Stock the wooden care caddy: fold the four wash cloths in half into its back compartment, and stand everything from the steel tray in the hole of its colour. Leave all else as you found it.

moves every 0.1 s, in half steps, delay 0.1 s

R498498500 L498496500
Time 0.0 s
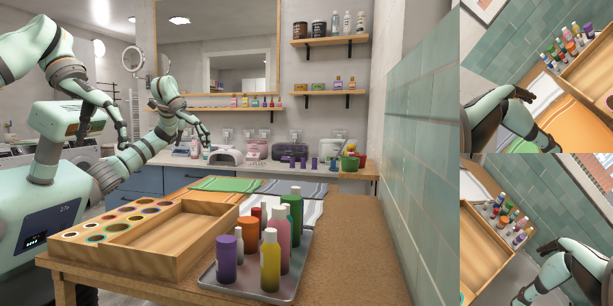C508 R443517389500600500595500468081t513490603i518589604m503590605e372513357 L469529498500600500405500532081t513510603i518411604m503410605e433526567

L498498500
R498500500e502498498 L498500500e500496502
R498500500e498492496 Le496488506
Re496486494 L496498500e491480509
Re495482492 Le489474511
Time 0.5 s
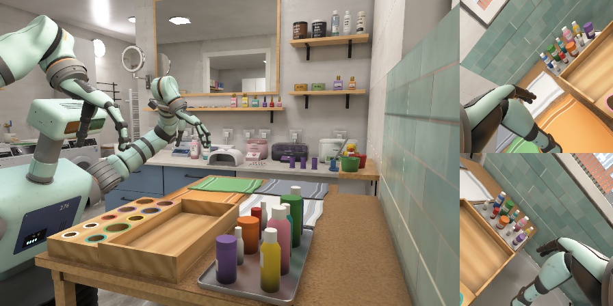C508 R444517389500600500595500468081t513490603i518589604m503590605e371511356 L469530498500600500405500532081t513510603i518411604m503410605e431523568

R498500500e492476493 L498500500e487470511
Re490474493 Le485466513
Re490472493 Le483462511
Re488470495 Le483460511
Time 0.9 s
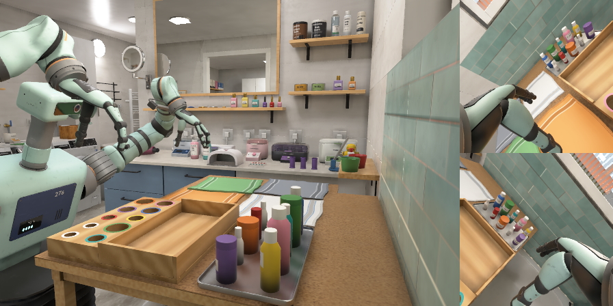C508 R443517389500600500595500468081t513490603i518589604m503590605e368505354 L469530498500600500405500532081t513510603i518411604m503410605e427515571

Re490472495 L498498500e485462509
Re490472495 Le487462507
Re490470497 L498496500e487460507
R498496500e492472499 Le490464505
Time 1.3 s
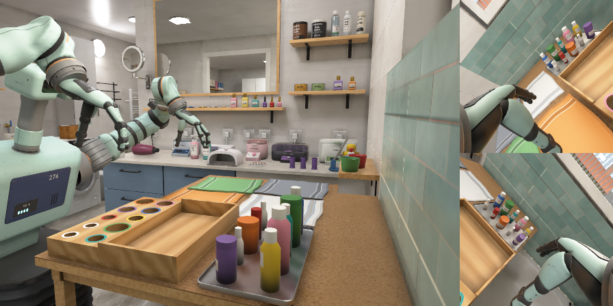C508 R443517389500600500595500468081t513490603i518589604m503590605e365497354 L469530498500600500405500532081t513510603i518411604m503410605e424506574

Re494478500 Le492470503
R498496500e496484500 L498496502e496478502
Re498488500 Le498484500
L498494500
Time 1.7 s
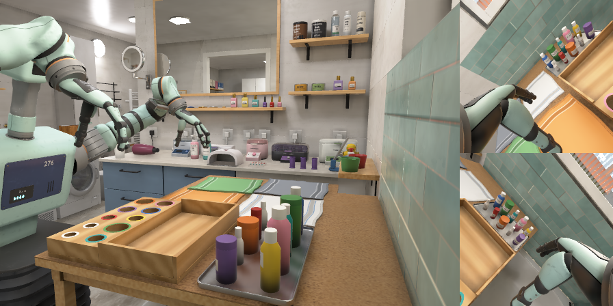C508 R443517389500600500595500468081t513490603i518589604m503590605e363493353 L469529498500600500405500532081t513510603i518411604m503410605e422501575

hold
hold
hold
hold
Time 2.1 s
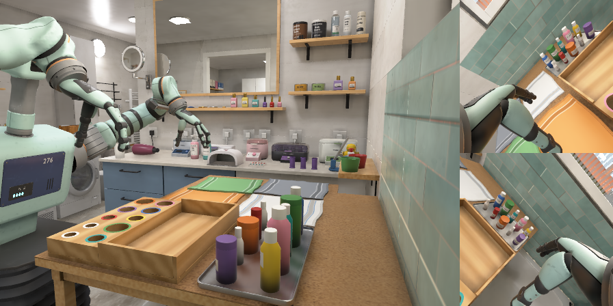C508 R444517389500600500595500468081t513490603i518589604m503590605e363493353 L469530498499600500405499532081t513510603i518411604m503410605e422501575

hold
L496496500 B500504500
B502512500
B503523500
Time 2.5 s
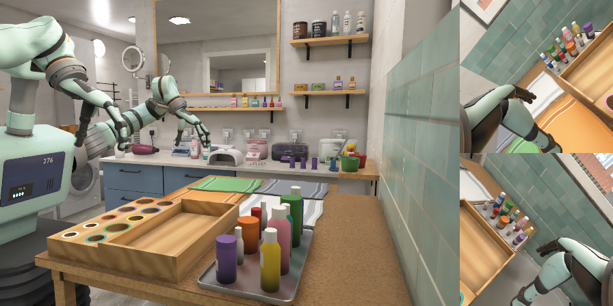C508 R443517389500600501595500468081t513490603i518589604m503590605e364493355 L469529498500600500405500532081t513510603i518411604m503410605e423501577

B504533500
B506541500
B507549500
R498496502 B507556500
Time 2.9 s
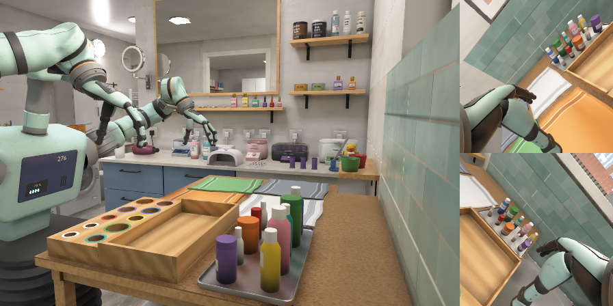C508 R451517404500600500595500468081t513490603i518589604m503590605e372493372 L477529513500600500405500532081t513510603i518411604m503410605e431501593

B508561501
B508564501
B509566500
B509566500
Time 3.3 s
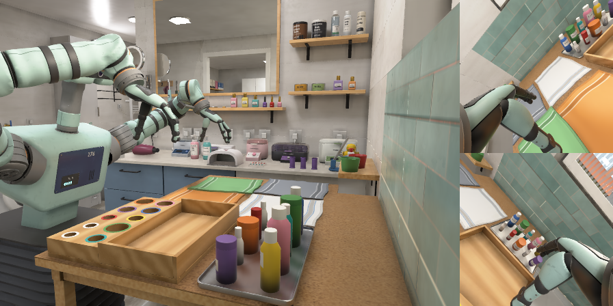C508 R463517429500600500595500468081t513490603i518589604m503590605e385493397 L489529538500600500405500532081t513510603i518411604m503410605e443501618

B508564500
B508560501
B507555501
B506549500
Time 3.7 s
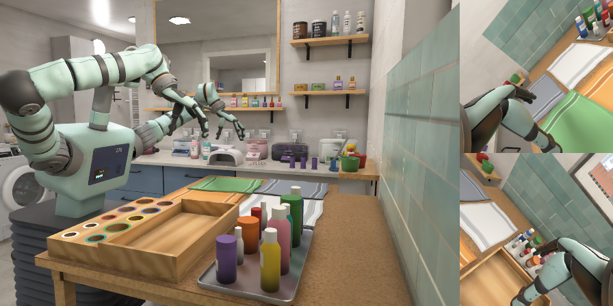C508 R476517455500600500595500468081t513490603i518589604m503590605e397493421 L501529564500600500405500532081t513510603i518411604m503410605e455501642

B506542500
B505533500
B503523500
B501513500
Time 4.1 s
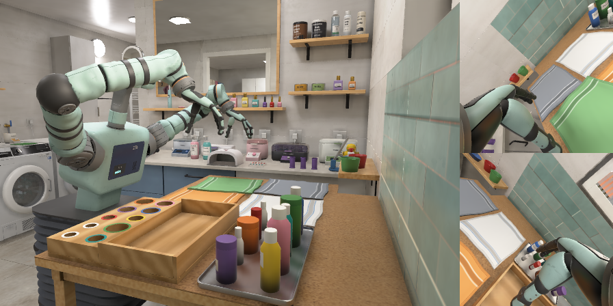C508 R484517471500600500595500468081t513490603i518589604m503590605e403493435 L509530580499600500405500532081t513510603i518411604m503410605e462501656

hold
hold
hold
hold
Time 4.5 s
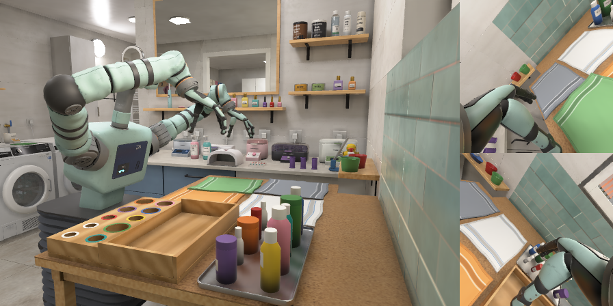C508 R484517471500600500595500468081t513490603i518589604m503590605e404493436 L509529580500600500405500532081t513510603i518411604m503410605e462501657

hold
hold
hold
hold
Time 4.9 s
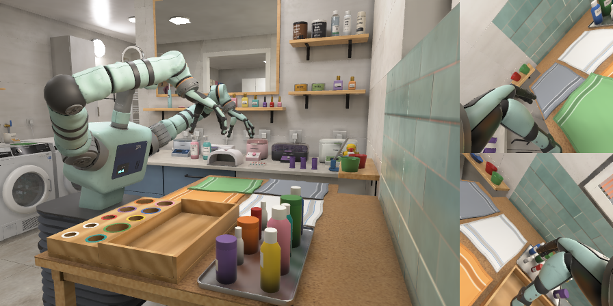C508 R484517472500600500595500468081t513490603i518589604m503590605e404493436 L510529581500600500405500532081t513510603i518411604m503410605e462501657

hold
hold
R499504512t500505501i500495501m500495500 L498502502t500495501i500505501m500505500
R500512524t500510501i500490501m500489500 L496508502t500490501i500510501m500511500
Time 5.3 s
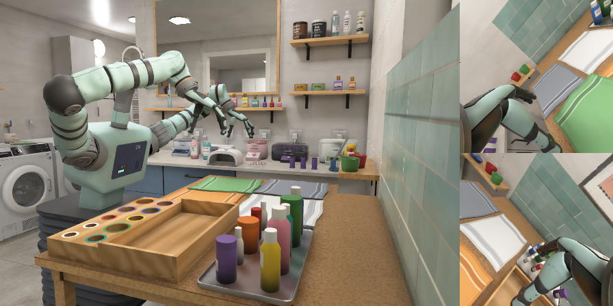C508 R484517472500600500595500468081t513490603i518589604m503590605e404493436 L509529581500600500405500532081t513510603i518411604m503411605e462501657

R501522536500498500500t500511501i500488501m500488500 L494514504t500489501i500512501m500512500
R503530548t500513500i500488500m500488500 L492520503500498500500t500487500i500512500m500512500
R504536558t500512500i500489500m500488500 L492526503t500488500i500511500m500512500
R505540567500498500500t500508500i500496500m500497500 L492530503500498500500t500496500i500502500m500502500
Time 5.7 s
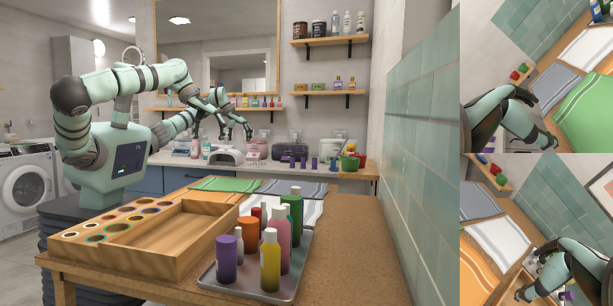C508 R485523481500600500595500469059t513504605i518574606m503575605e410494438 L508534581500600500405500531059t513496605i518426606m503425605e461502659

R505544571t500502500m500499500 L492532503t501484499i500510499m500506499
R505546573500498500500t500502500i500499500m500499500 L492532505500498500500t500499500i500500499m500501500
R505546573t501514498i500490499m500494499 L492530505t500488499i500508500m500505500
R505546571502496498500t500501500i500499500m500498500 L490532503500498500500t499504500i500498500m500501500
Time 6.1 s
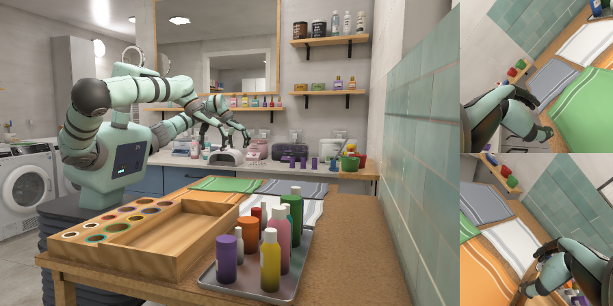C508 R487534497499600499595500470050t513509605i518571606m503572605e421494445 L507542582500600500405500530043t513487605i518432605m504430605e460504660

R505546571t500505500i500497500m500497500 L490532503m500501500
R505546571500498500500t499494500i500503500m500500501 L492532503500498500500
R505544573500498500500t500496500 L492532503500498500500t500503500i500499500
R505544573 L492532503500498500500
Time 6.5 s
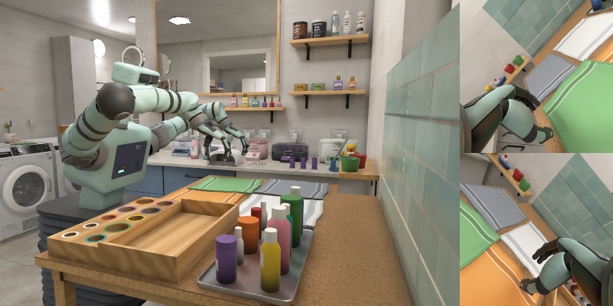C508 R489544513500600499596500471043t513513604i518567605m503568605e432497455 L506550583500600500404500528045t512489604i518431605m504431605e460506662

R505546571502498498500 L490532503500498500500
R505546571 L490532503
R503544566500498500500 L490530503500498500500
R503540562500496500500 L492528503
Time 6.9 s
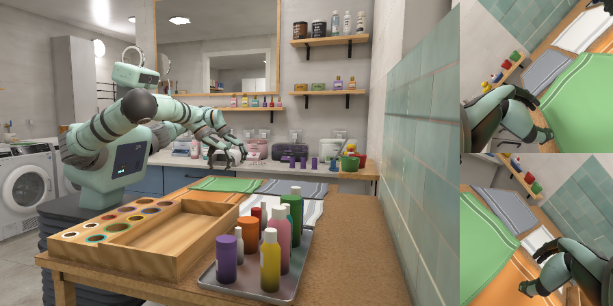C508 R490555529500600500596500472046t513510604i518568605m503569606e442501467 L504558584500600500404500527046t512490604i518431605m504431605e460508662

R504532552 L492522501500498500500
R501526542 L492516499
R500518528 L494512500
R499510518 L496506500
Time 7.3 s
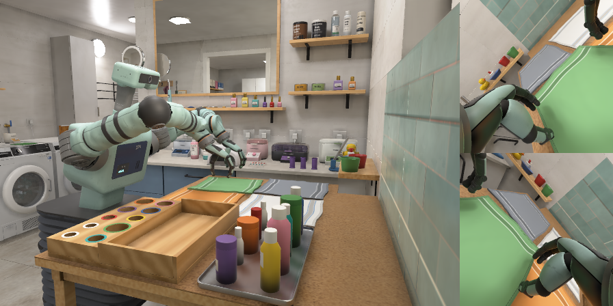C508 R491563540499600499597500474046t513510604i518568605m503569606e446504476 L503563585500600500403500526046t512490604i518431605m504431605e460509663

hold
hold
hold
hold
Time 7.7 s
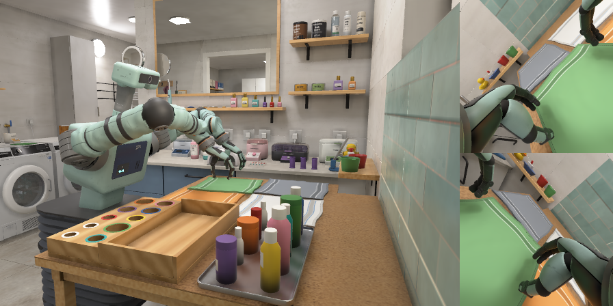C508 R492564542500600500597500474046t513510604i518568605m503569606e447505477 L503564585500600500403500526046t512490604i518431605m504431605e460509663

hold
R496494500 L496496500
L494494498
R496496498 L496494498
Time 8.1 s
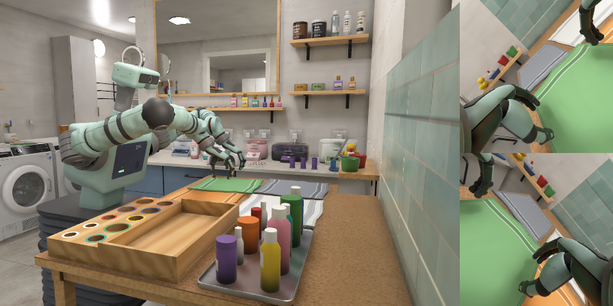C508 R491564542500600500597500474046t513510604i518568605m503569606e447505477 L503564585500600500403500526046t512490604i518431605m504431605e460509663

hold
hold
R498502500e504514496 L498504500
R498510500 L498510500500498498500
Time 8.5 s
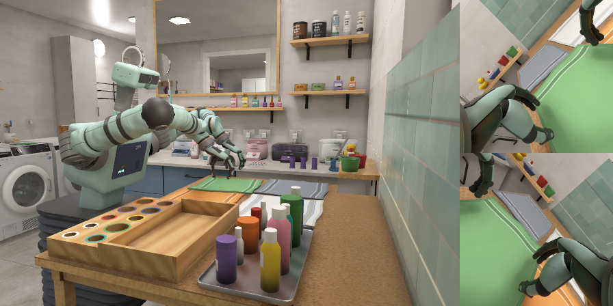C508 R491564542500600500597500474046t513510604i518568605m503569606e447505477 L503564585500600500403500526046t512490604i518431605m504431605e460510663

R498520498 L498518498
R498524498 L498524498
R498530500 L498530498
R498532500 L498532498
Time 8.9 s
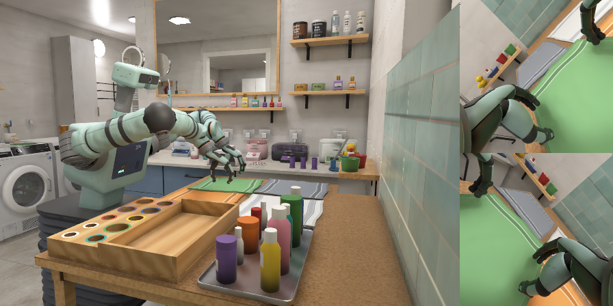C508 R491570542500600500597500474046t513510604i518568605m503569606e448509477 L503570585500600500403500525046t512490604i518431605m504431605e462511662

R498530500 L496530498
R498524500500498498500 L496524498
R498516500 L498516498
R496508498 L498508498
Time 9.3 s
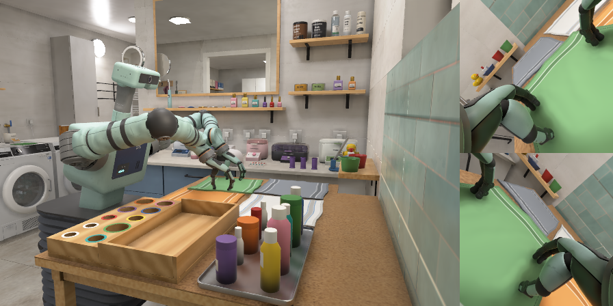C508 R492576542501600500597499475046t513510604i518568605m503569606e450512478 L503576584500600500403500525046t512490604i518432605m504432605e464513661

R496504498m500500499
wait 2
Rt499501500i500499500m500499500 Lt501498500i500501500
Rt500505500i500497500 Lt501494500i500503500m500501500
Rt501517498i500489499m500495500 L498502498500500498500t501482497i500511499m500505499
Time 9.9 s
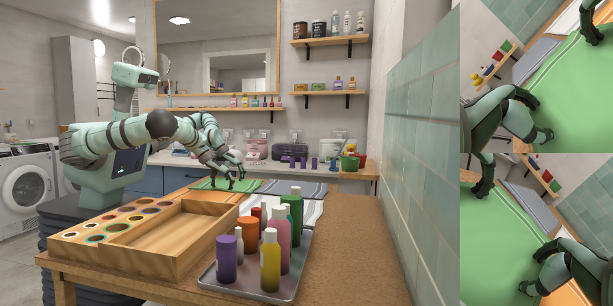C508 R491576542501600500597499475046t513511604i518569605m503569605e450513478 L503576584501600500403500525046t512490604i518432605m503431605e464513661

R498502500500500498500t502530493i499481497m500490499 Lt503470493i500519497m500510499
Rt503535489i499477495m500487498 Lt504465489i499523495m500513498
Rt502527489i500481494m500487497 Lt503473490i499519494m500512497
Rt501510496i500489497 Lt501490497i500511497m500508499
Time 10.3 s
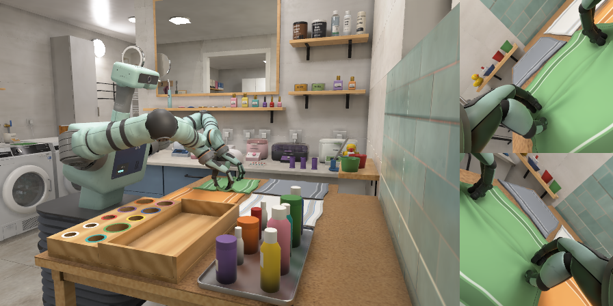C508 R492576542502600500597498475007t515537599i517553603m503559603e450513478 L503577584501600500403501525006t515464599i517447603m504442603e464514661

Rt500504500i500492499m500496500 Lt500496499i500508498
Rt499499502i500495500m500499501 Lt500501501i500505499m500501501
Rt498489504i500501501m500503502 Lt499510504i500499501m500497502
Rt498483504i500506501m500505502 Lt498516505i500495502m500495502
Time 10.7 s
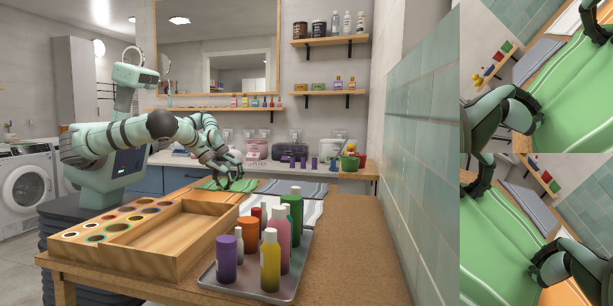C508 R492576542502600500597498475005t515537600i517553604m503555603e450513478 L503576584502600500403502525005t514464600i517447604m503446603e464514661

Rt498483504 Lt498516504i501494502m500494502
Rt499485502i500507501 Lt499515503i501493502m500494502
Rt499488501i501506501m500504501 Lt499513501i501493501
Rt500490501i501505501m500503501 L500502500t499511501i500494501m500496501
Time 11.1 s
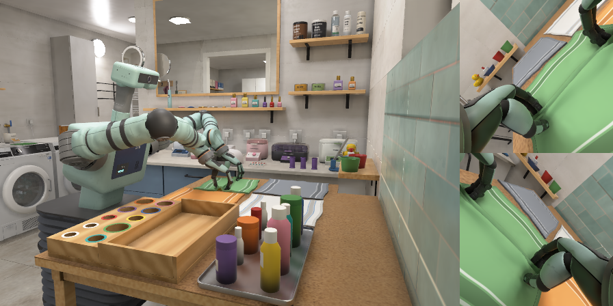C508 R491576542502600500597498475024t513522604i517558605m503558605e450513478 L503576584502600500403502525022t513477604i518443605m503442605e464513661

R498502498t500492501m500503501 Lt500510500i500494500
Rt500493501
Rt500500501i500499500m500499501 Lt500501501i500500501m500501501
Rt501509499i500495499m500498500 Lt501492499i500505499m500502499
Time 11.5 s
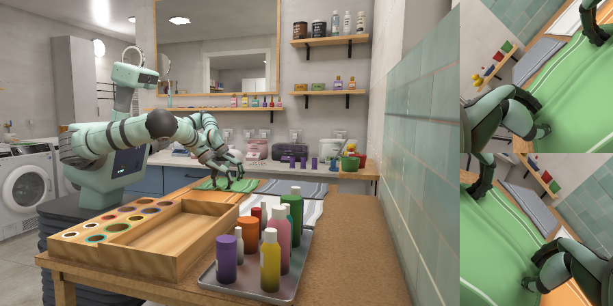C508 R492576542502600500597498475030t513517604i518560605m504559605e450513478 L503576584502600500403501525030t513483604i518440605m504440605e464513661

Rt502519495i499488497m500495498 Lt502480495i499513497m500506498
Rt503527491i499483495m500491497 Lt503469489i499520493m500510496
Rt502525490i499485495m500491497 Lt503471488i499518493m500509497
Rt501516494i500489496m500493499 Lt502481492i500513495m500507498
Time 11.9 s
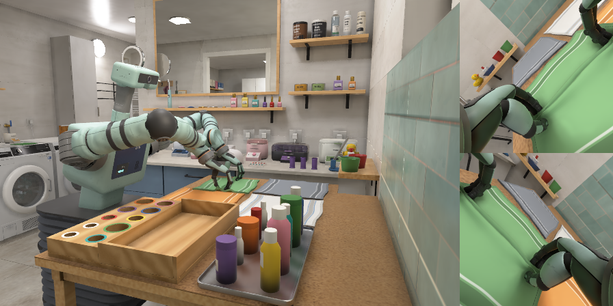C508 R492576542502600500597498475006t514533601i517550603m504553603e450513478 L503577584501600500403501525005t514466601i517450603m504447603e464514661

Rt502517493i500487496m500494499 Lt502482492i500514495m500506499
Rt502517492i500486495 Lt502481491i500515495m500506499
Rt502520490i499483494m500493498 Lt502480490i499517493m500507498
Lt502479489i499518493m500508498
